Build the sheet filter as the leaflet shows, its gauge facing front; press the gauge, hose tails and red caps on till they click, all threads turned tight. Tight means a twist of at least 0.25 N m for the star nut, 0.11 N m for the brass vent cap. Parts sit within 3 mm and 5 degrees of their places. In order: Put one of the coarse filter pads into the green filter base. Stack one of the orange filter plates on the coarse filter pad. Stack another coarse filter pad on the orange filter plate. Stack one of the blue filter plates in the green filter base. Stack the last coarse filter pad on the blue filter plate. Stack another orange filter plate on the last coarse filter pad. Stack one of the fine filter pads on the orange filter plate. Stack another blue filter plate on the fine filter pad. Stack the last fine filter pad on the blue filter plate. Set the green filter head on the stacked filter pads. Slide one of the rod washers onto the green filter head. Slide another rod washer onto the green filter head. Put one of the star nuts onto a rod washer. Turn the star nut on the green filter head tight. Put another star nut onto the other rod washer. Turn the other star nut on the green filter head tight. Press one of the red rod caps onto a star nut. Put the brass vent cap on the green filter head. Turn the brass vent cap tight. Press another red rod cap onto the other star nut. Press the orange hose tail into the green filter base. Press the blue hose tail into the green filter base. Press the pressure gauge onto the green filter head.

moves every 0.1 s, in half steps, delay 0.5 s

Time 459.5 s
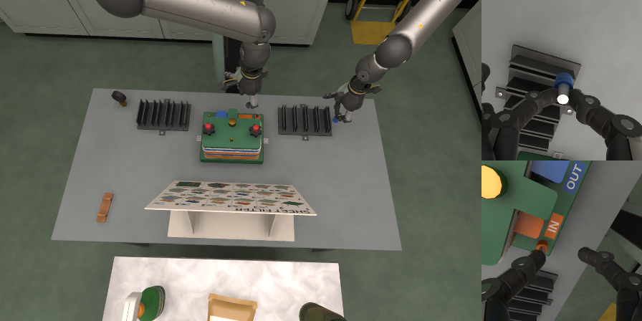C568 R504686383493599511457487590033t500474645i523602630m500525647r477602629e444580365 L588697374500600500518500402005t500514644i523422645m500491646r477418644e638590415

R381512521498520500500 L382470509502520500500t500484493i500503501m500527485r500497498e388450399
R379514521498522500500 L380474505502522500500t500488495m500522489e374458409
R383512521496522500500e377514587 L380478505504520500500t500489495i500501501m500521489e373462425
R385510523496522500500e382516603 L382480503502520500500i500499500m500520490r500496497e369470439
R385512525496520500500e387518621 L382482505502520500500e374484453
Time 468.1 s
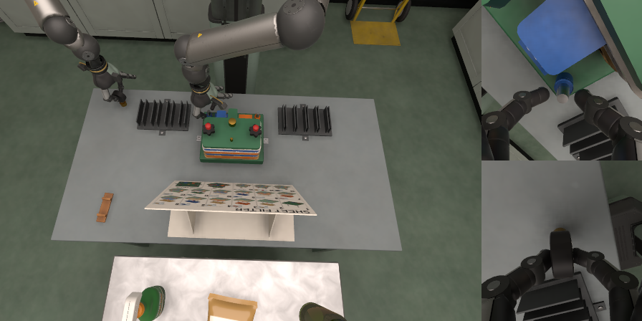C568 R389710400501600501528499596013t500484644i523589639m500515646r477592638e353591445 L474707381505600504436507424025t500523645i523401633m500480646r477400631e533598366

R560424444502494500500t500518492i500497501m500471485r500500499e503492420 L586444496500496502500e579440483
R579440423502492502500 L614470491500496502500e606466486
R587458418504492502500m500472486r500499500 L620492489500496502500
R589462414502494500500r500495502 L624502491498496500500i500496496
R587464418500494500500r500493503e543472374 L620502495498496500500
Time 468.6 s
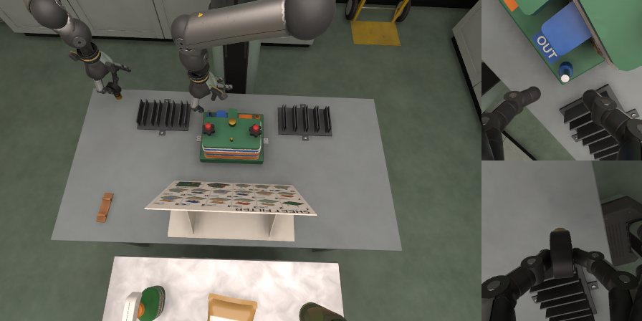C568 R390695399501600500526499597014t500484644i523580644m500515647r477587642e353589452 L475692381505600503436506423045t500532645i523402633m500469646r477400631e536587364

R585464420500494500500r500494503e555454378 L618502499500496500500
R587464422500494500500e567444385 L618502499500496502500e627506529
R593464426500494500500e578448393 L622502495498496502500i500496496
R599468436500494500500e580458407 L622504493
R608472445500494498500e594454412 L622504493498496500500
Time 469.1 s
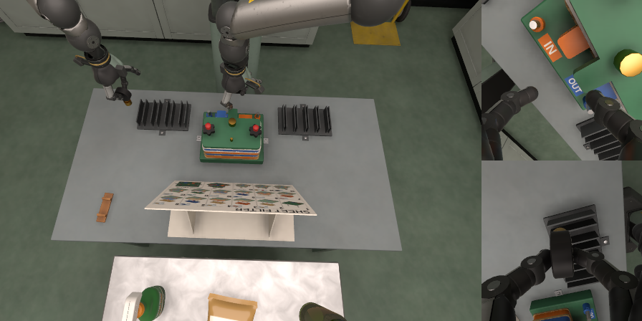C568 R410680380500600502520498598014t500484644i523577645m500515647r477585642e357585423 L503685378503600502439504421049t500535645i523402633m500467646r477400631e564578362

R612474455500494498500e595462422 L620504495
R615476469500494500500e595480430 L618504495498496500500i500496496
R619480479500492500500e599490436 L616502495498496502500e608516602
R619482481e602494444 L614502495
R619484483500494498500e606498452 L608504496500496500500
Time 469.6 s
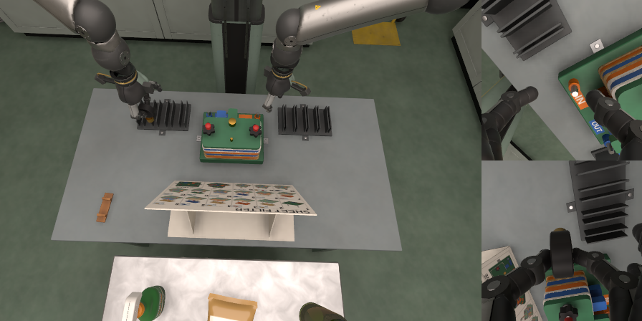C568 R434672359500600503514497599014t500484644i523577645m500515647r477579645e377572393 L536686377501600501442502419049t500535645i523402634m500467646r477400631e598578372

R619486483500494498500e608498460 L586502494
R615490483500494498500e617480471 L560500496498498500500i500496497e535524561
R600504486500494498500e609486479 L532498499e519522535
R578520489500494500500
R542534494500496498500 L496498502i500496496
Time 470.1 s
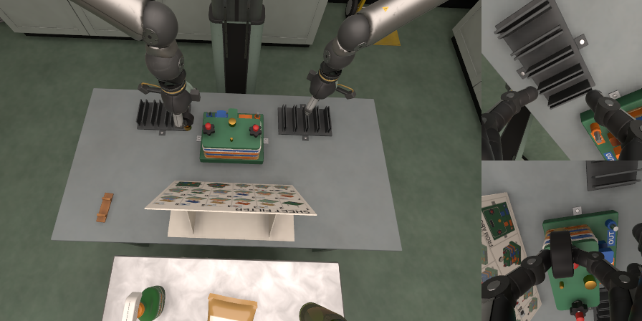C568 R466666350500600504508496600014t500484644i523577645m500515647r477579645e404566375 L568687375500600500444500417049t500535645i523403634m500467646r477400631e629580399

R510540500500498498500
R496526502 Li500496497
hold
hold
Li500499499
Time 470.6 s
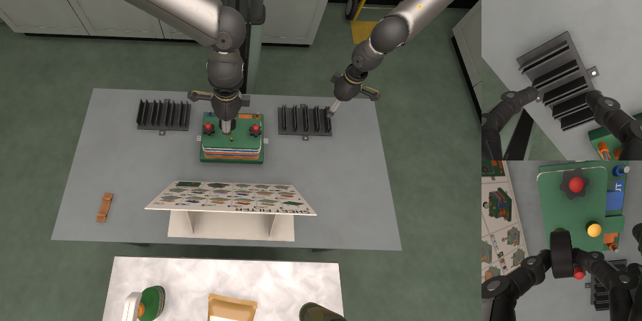C568 R496667347499600505503495600014t500484644i523577645m500515647r477579645e432564368 L583688375499600499446499416049t500535645i523401632m500467646r477400631e637584413

hold
R496498502 L498498502
L494498502
hold
L494498502
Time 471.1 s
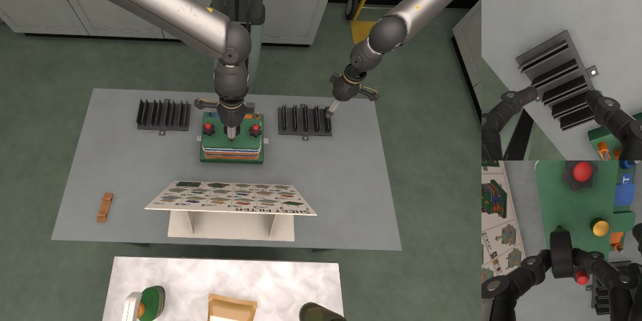C568 R498672346500600505502495600014t500484644i523577645m500515647r477579645e434568367 L583688374500600499446499416049t500535645i523398629m500467646r477400631e637584413

hold
hold
R498502502
R496508500
R496508500
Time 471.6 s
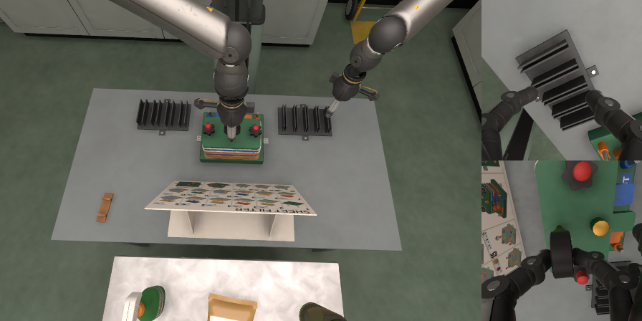C568 R497672346500600505502495600014t500484644i523577645m500515647r477579645e434568367 L582688375500600499446499416049t500535645i523398629m500467646r477400631e637584413

R496506502
R496508502500502500500
R498508502
R498508502
R498508502
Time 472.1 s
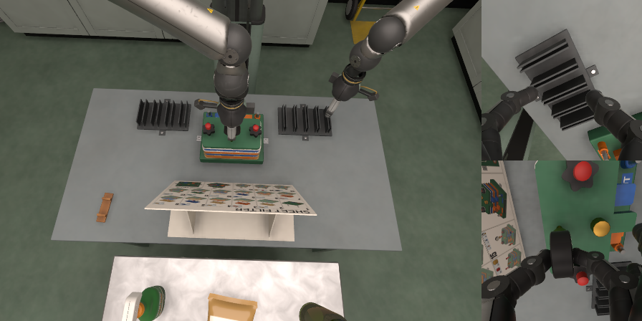C568 R497673346500600505502495600014t500484644i523577645m500515647r477579645e434569367 L582688375499600499446499416049t500535645i523398629m500467646r477400631e637584412

hold
hold
hold
hold
hold
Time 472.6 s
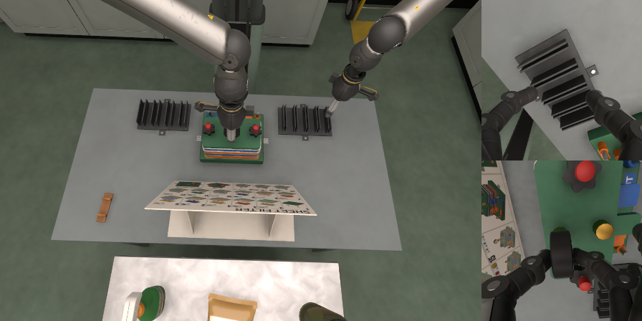C568 R497676346500600505502495600014t500484644i523577645m500515647r477579645e435570366 L582688375499600499446499416049t500535645i523398629m500467646r477400631e637584412

R494498504
R492498504
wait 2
R498508502
R498520502
R498526502
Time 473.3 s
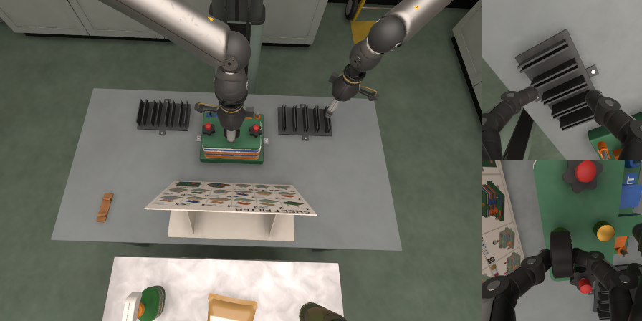C568 R497677346500600505502495600014t500484644i523577645m500515647r477579645e434571366 L582688375499600499446499416049t500535645i523398629m500467646r477400631e637584412

R496526504
R496526504t500518492m500470485r500499500
Rt500521490m500467482
Rt500523489m500464480
Rt500524488m500462478
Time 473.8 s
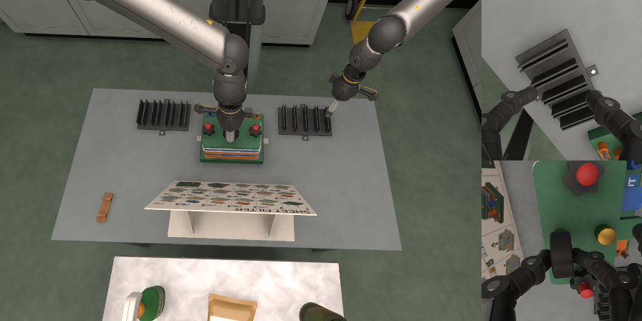C568 R497679346500600505502495600013t500484644i523577645m500515646r477579645e434572366 L582688375499600499446499416049t500535645i523398629m500467646r477400631e637584412

R494516504t500526487m500459475
R494504504t500526486m500458474
R496492504
R496492504 L498496502
hold
